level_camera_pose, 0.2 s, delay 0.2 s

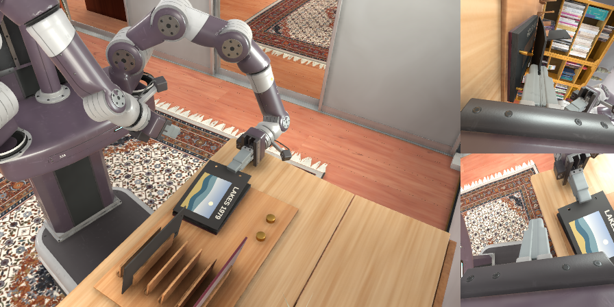R -134 577 760, 48 71 52, 74 0 -67, 0. L 17 690 748, -57 11 -82, -5 -99 -10, 2. Base. Camera 741, 1 65 76, 100 -1 0
R467644440548571552574500433000 L504672437443511418495401490002 B500500500

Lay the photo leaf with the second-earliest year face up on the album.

L504673437443512419495401489000
